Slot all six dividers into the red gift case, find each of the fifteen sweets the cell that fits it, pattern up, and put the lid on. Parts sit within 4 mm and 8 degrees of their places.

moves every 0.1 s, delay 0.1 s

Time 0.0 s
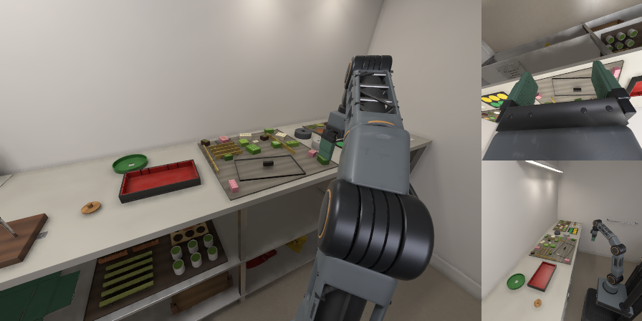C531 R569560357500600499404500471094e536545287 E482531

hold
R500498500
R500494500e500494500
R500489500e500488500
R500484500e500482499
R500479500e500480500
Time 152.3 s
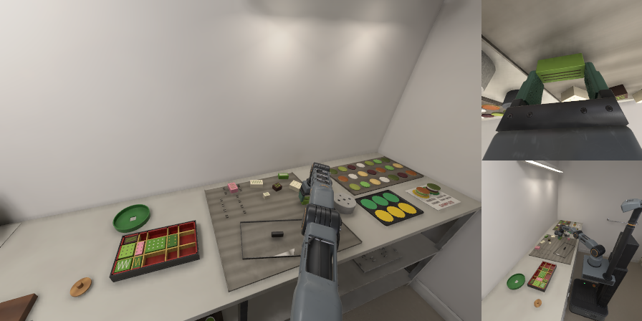C531 R591666426499599517401500490070e558608340 E482531

hold
R500500500500500500508
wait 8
R500492500
R499483499
R494473498
R486471496
R472478492
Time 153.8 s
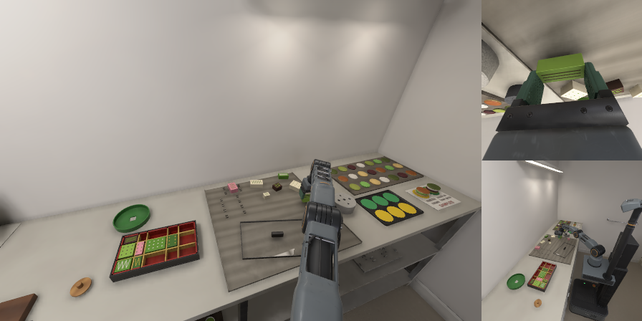C531 R590660426498599517400500490070e557604339 E482531

R460489488500499500500
R449497484
R443499483499498500500
R440500481
R438500481499498501500
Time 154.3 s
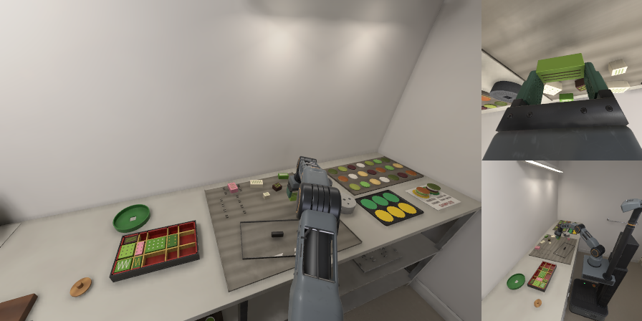C531 R568654420499598517401501488070e546581333 E482531

R438500481
R438500482499498500500
R439500482
R439500482500498500500
R439499481500498501500
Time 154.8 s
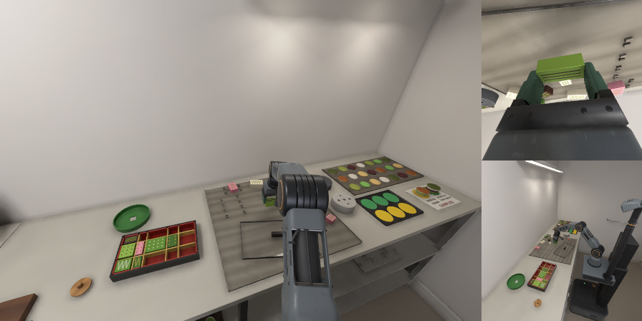C531 R536654412498599516401501486070e531568326 E482531

R439499481
R438500482499499501500
R438500482499498500500
R439500482
R439499482500498500500
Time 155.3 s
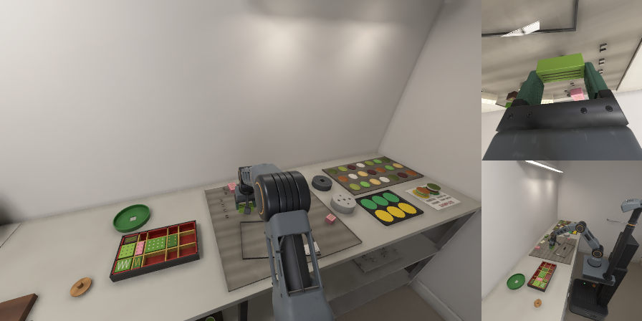C531 R504653403498599516401500483070e518564321 E482531

R439500482500498501500
R439500482500498501500
R439500482
R439499482499498500500
R438500482
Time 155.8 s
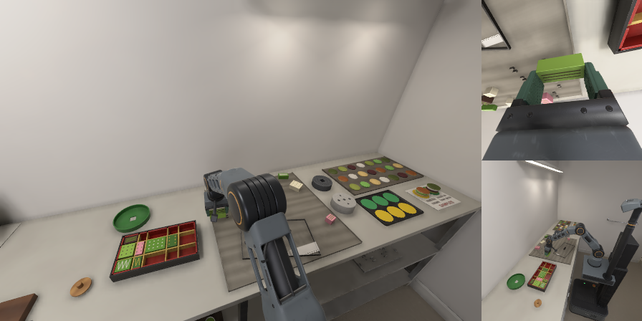C531 R472653394497599516402500480070e505564318 E482531

R438499482
R439500482500498501500
R439499482
R440500482500498500500
R440500482500498500500
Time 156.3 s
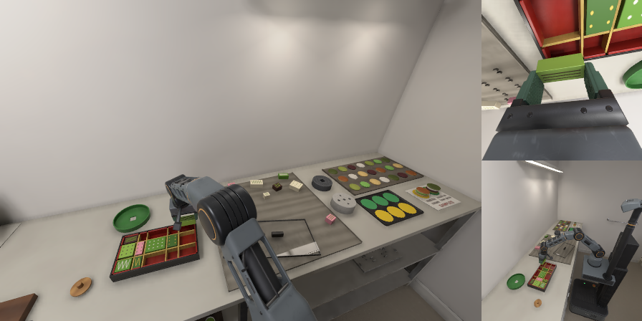C531 R440653386497599515403500477070e490572316 E482531

R446501484
R455503487500499501500
R469506491
R482510495
R493509498
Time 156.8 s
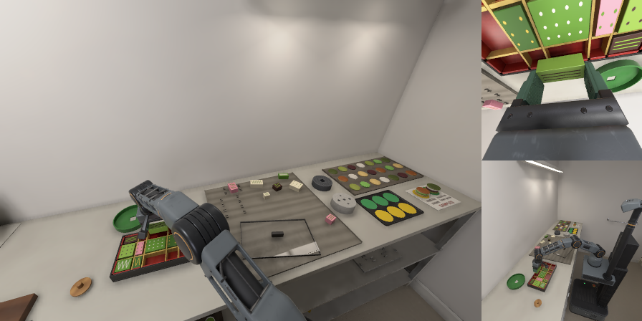C531 R414654379496599515403500475070e477584315 E482531

hold
hold
hold
R500500500
hold
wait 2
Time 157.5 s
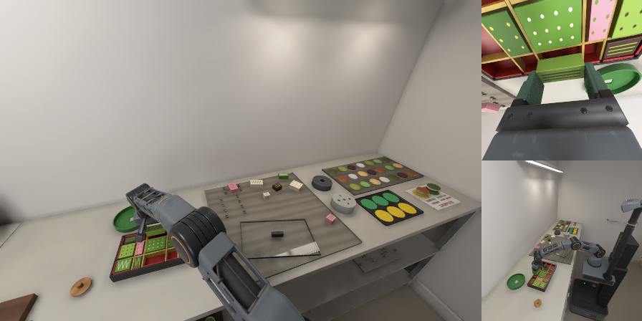C531 R412657378496599515403500475070e475587315 E482531

R500503499499500500500
R500506498
R500508499
R500509500
R500510500
R500510500
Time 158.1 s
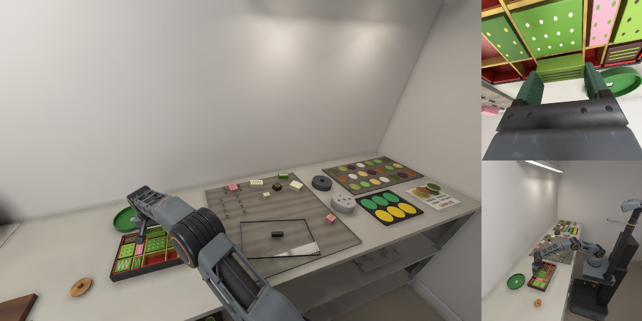C531 R412660378496599514403500475070e475588316 E482531

R500509500
R500508500
R500505500
hold
hold
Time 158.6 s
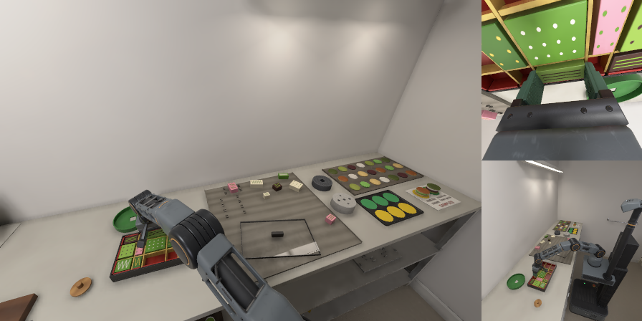C531 R412664378496599514403500475070e474590316 E482531

R500500500500499499510
R500499500500499499508
R500500500500500500500
hold
hold
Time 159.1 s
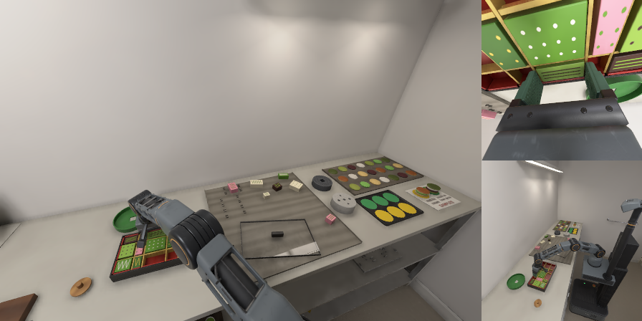C531 R412664378497599514403500475078e474590316 E482531

hold
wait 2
R502492501
R507486503
R519484510500500500497
R532489516501500500495
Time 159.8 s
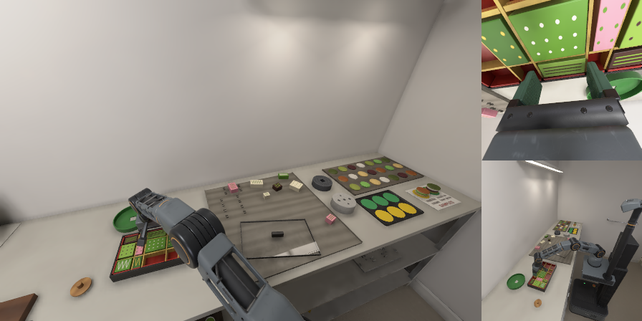C531 R413662378496599514403500475078e475588316 E482531

R544492523502500501500
R552495527503500501500
R556497529503500500496
R557498529502500500493
R556497529502499501500
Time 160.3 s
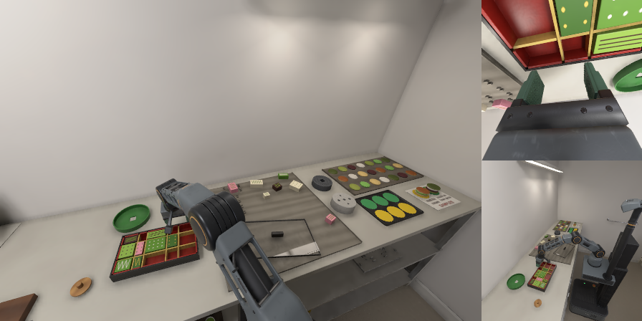C531 R436658389495598518403500474069e487577319 E482531

R556497529503500501497
R556496529503500500500
R556497529503500500497
R556497529503500500500
R556497529503500500496
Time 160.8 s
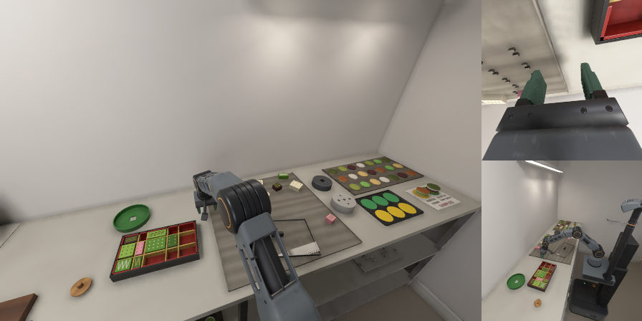C531 R465656404494597522403500474060e501571323 E482531

R556497529502500501500
R556497529502500501497
R556497529503499500500
R556497529503499500497
R556496529503500501500
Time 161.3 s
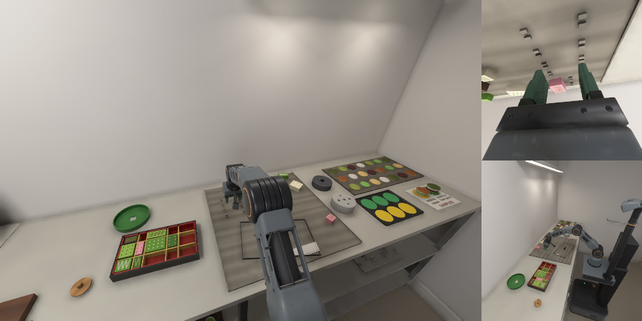C531 R495655418493596526404500473053e515572328 E482531

R556497529503500501497
R555497529503500500500
R553498528503500500500
R547499524
R538501519502500500500
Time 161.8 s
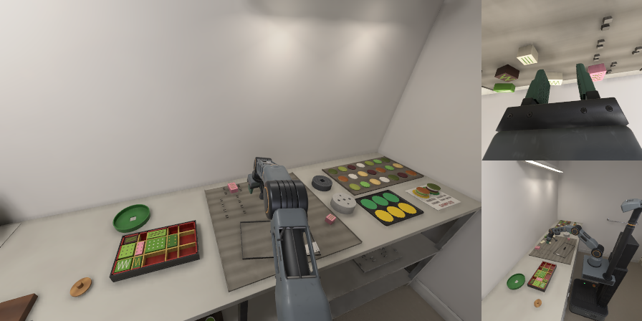C531 R524653432491595531404500473047e528580335 E482531

R525504513
R514507508501500500497
R505506503
hold
hold
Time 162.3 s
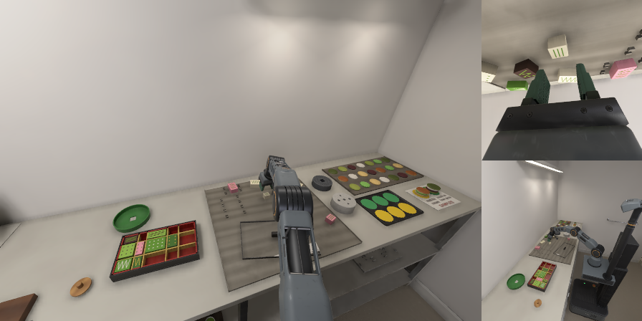C531 R536655438491594533404500472045e533588339 E482531

R500500500
hold
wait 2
R500507500500499500500
R500514499
R500519499500499500500
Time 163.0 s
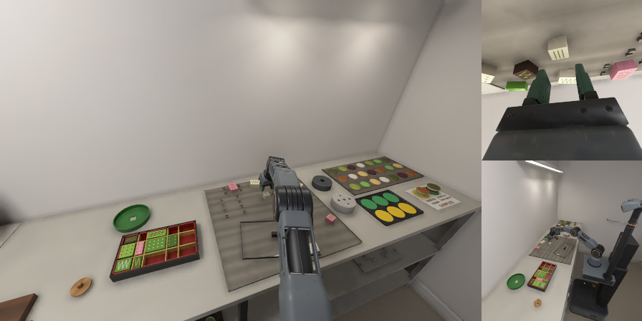C531 R536657438491594533404500472044e533588340 E482531

R501517500500498500497
R501515500
R500511500
R499506500
R500502500500500500497
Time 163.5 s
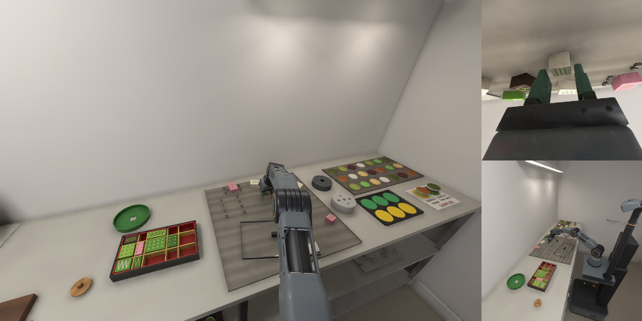C531 R536665438490594532405500470041e534592341 E482531

hold
R500500500500500500497
hold
R500500500500500500497
hold
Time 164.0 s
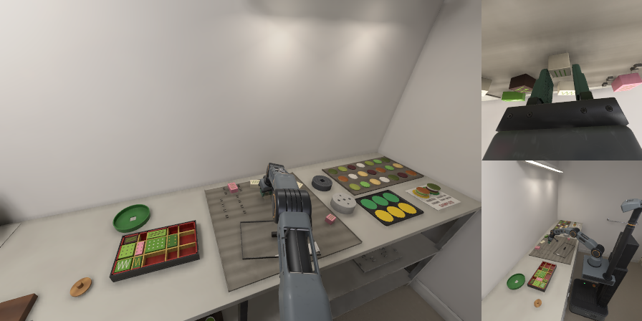C531 R536665438490594532405500470032e534592341 E482531

R500499500500500500497
hold
R500500500500500500497
hold
R500495500
R500487500
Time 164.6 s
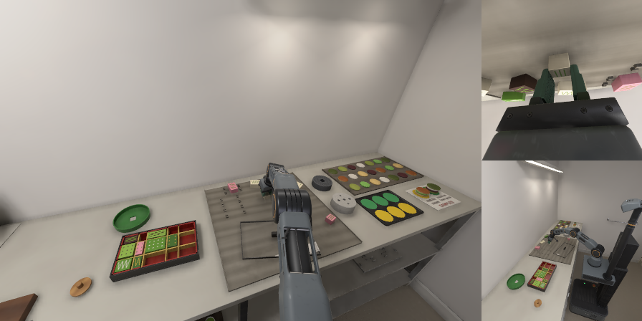C531 R537665438490594532405500470029e534592341 E482531

R496477498
R490471495500499500500
R475475488499495500500
R458486479498488499500
R445495472498483498500
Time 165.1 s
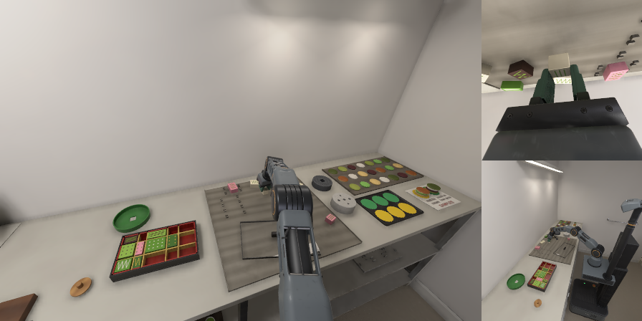C531 R532654436489594532405500467029e531585338 E482531

R440499470498480498500
R439500470498479498500
R439500470498479498500
R439500470498480499500
R439500470498480499500
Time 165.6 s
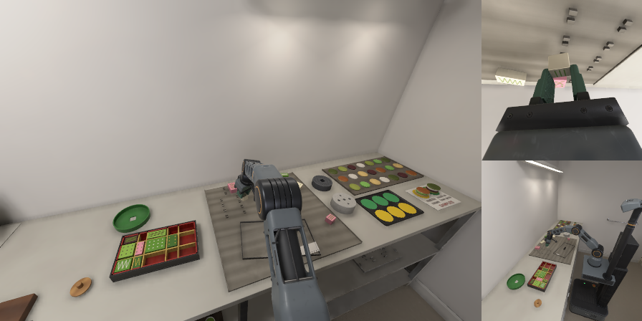C531 R501653421483596524422502437029e519574331 E482531

R439500470498480499500
R439500469498481500500
R440499470499481501500
R440500470499481501500
R440500470499481501500
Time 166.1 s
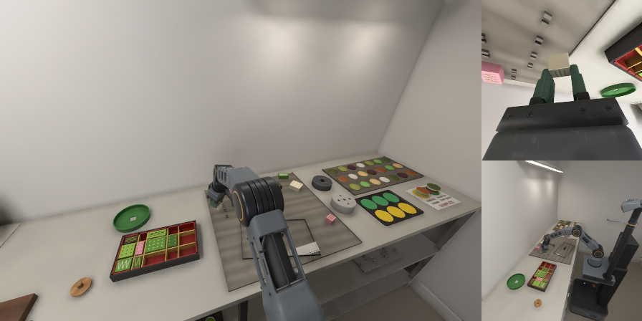C531 R469653407477596514448500414029e507572326 E482531

R439500470499480501500
R440499470500480502500
R440499470500481502500
R439499470500481502500
R439499470500480503500
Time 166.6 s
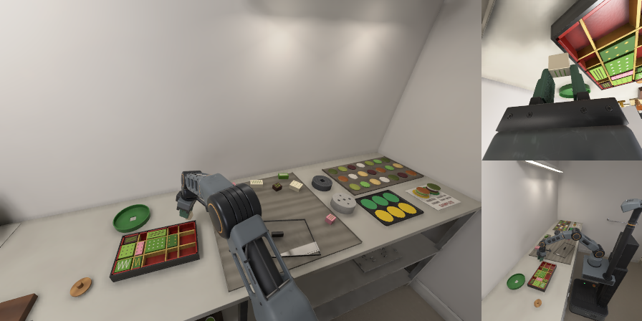C531 R437653392472596505481499402029e493575322 E482531

R440500470500480503500
R441499471501480504500
R445501473501482504500
R453502476500485503500
R466506483499490502500
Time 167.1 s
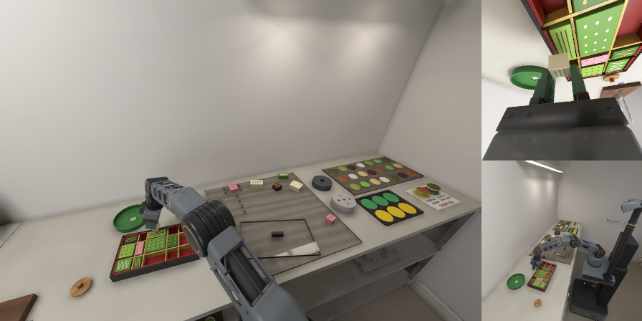C531 R406653378468594495516500401029e479587319 E482531

R480510491
R492510496500499501500
R498504499
hold
hold
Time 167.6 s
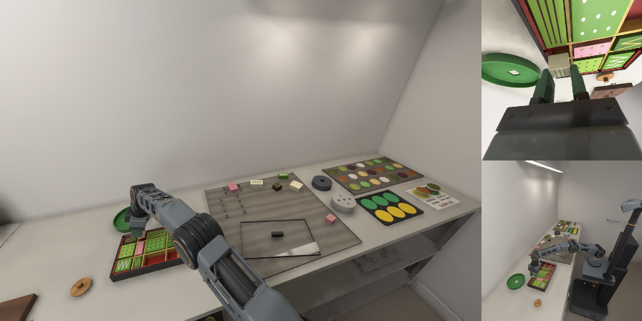C531 R396657373467594491525500403029e473596319 E482531

hold
hold
R500500500
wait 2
R500504500
R500508499
R500510499
R500509499
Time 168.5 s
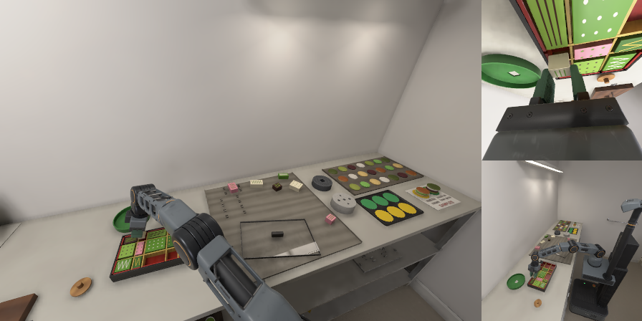C531 R396658373466594491525500403029e473596319 E482531

R500510500
R500510500
hold
hold
hold
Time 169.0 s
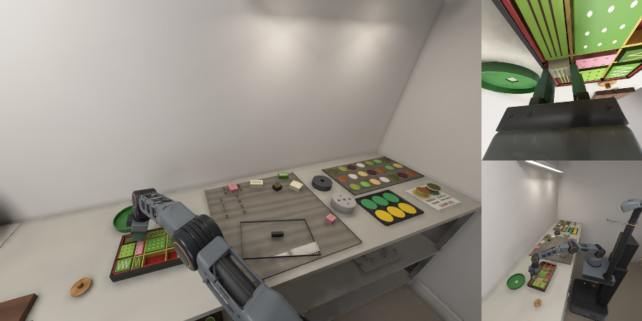C531 R396663372466594491525500403029e473598319 E482531

R500500500
hold
hold
R500500500500500500506
hold
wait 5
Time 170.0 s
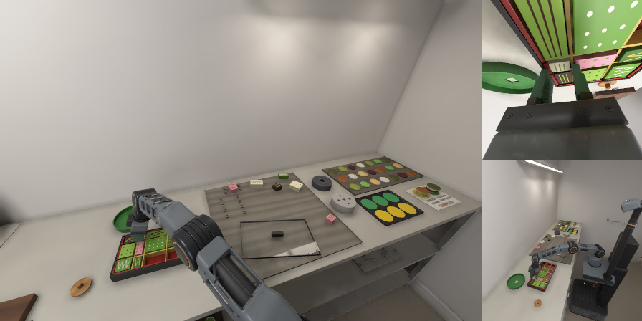C531 R396663372466594491525500403035e473598319 E482531

hold
R500497500
R499495500500500501497
R497495498
R496498497
R495500497500500500497
R495501497
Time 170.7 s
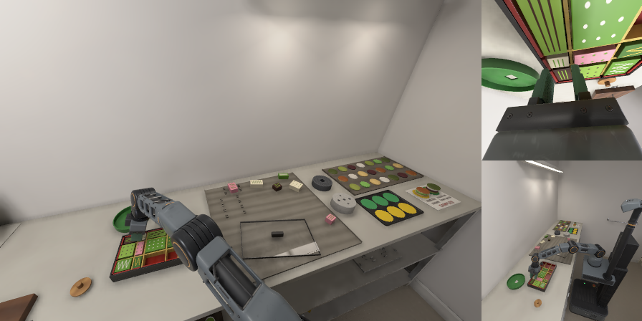C531 R395661372466594492525500403032e473597319 E482531

R497500498500500500497
hold
R500501500500500500497
R499503501
R499503501500500500497
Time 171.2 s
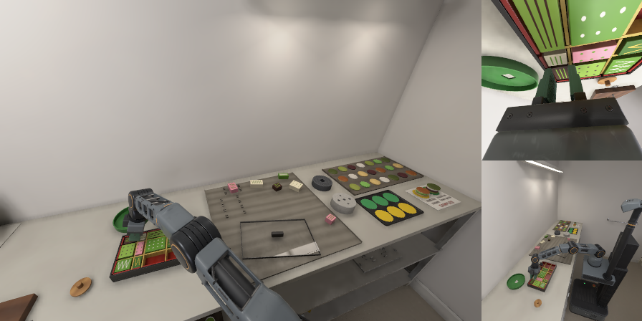C531 R394661371466594492525500403023e472598319 E482531

R500502500
R500501500500500500497
hold
R500501500500500500497
hold
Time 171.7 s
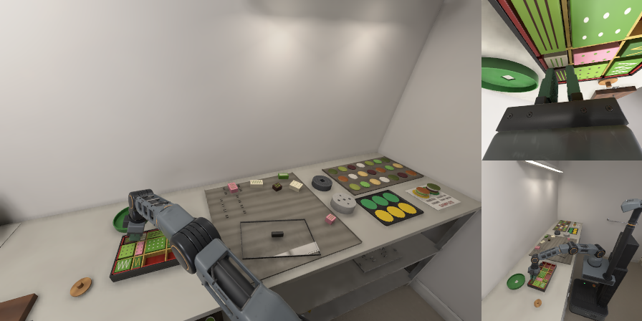C531 R393662371466594492525500403017e472600319 E482531

hold
R503492501
R509486502
R524485503500502499500
R540491505500505498503
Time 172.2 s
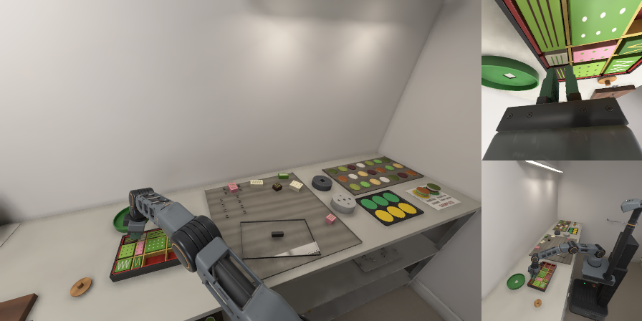C531 R395660371466594492525501403014e473596319 E482531

R554494507500507497500
R562497509501508497505
R565499509501509497500
R566500509500509496504
R567499509500509496500
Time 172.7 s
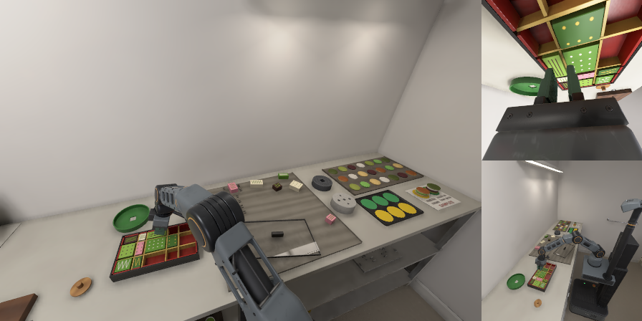C531 R422657374469595497513501401019e487574316 E482531

R567499510500509496500
R566499509500509496500
R566500509500509496505
R566500509500508496500
R566499510500508496500
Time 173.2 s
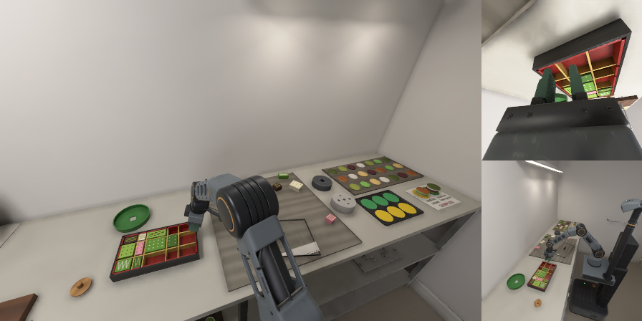C531 R456656378474597501497500400027e503562314 E482531

R566499510499509496500
R566499510499509496505
R567499509499509496500
R567499509500509496500
R567499510500509496500
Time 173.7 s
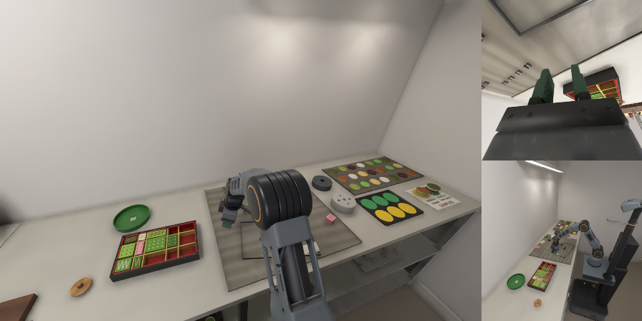C531 R490656381480598504481500402032e517557312 E482531

R566499510499509496505
R566499510499509496500
R567499510499509496500
R567499510499509496500
R567499510498509496505
